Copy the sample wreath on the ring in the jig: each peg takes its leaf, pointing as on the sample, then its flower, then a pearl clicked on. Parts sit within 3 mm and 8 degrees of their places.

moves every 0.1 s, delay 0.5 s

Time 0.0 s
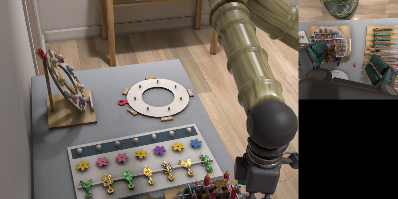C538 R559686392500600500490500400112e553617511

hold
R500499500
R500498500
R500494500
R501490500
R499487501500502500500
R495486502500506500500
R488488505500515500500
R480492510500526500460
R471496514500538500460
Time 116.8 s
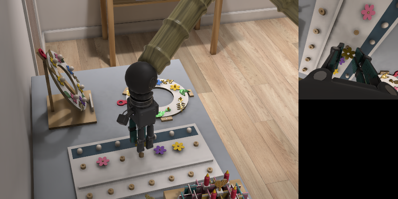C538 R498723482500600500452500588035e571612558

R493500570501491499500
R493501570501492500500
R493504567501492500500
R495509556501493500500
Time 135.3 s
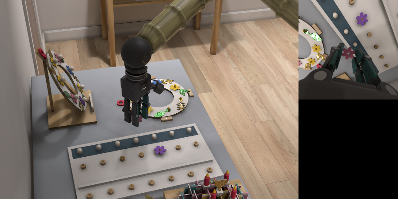C538 R496718506499600500443499418035e578631583

R516519520501496499500
R508521509501498499500
R503519503
R500514500
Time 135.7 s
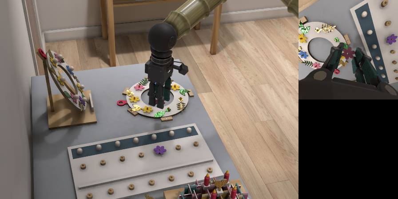C538 R514719528499600500457499410035e600635603

R500508499
R500504499
hold
R500500500
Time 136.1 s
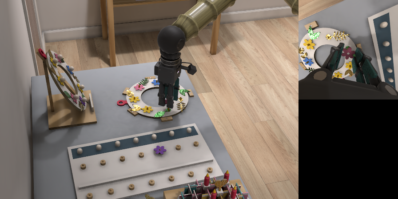C538 R520728536500600501462501407035e609641611

R500500500
hold
hold
hold
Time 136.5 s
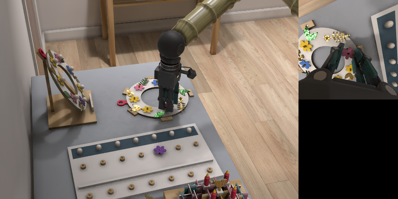C538 R520731536500600501462501407035e608642611

R501501500
R501503500
R500505500
R500505500500501500500
R500504500
R501503499
R500504499
R500503500
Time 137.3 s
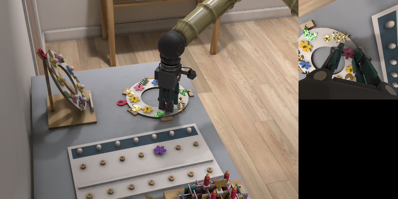C538 R520732536500600501462501407035e608643611

R500501500
hold
hold
R500500499500500500510
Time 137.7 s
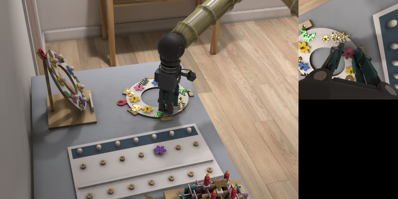C538 R520734536500600501461501408035e607643611

R500499499500500500509
hold
hold
hold
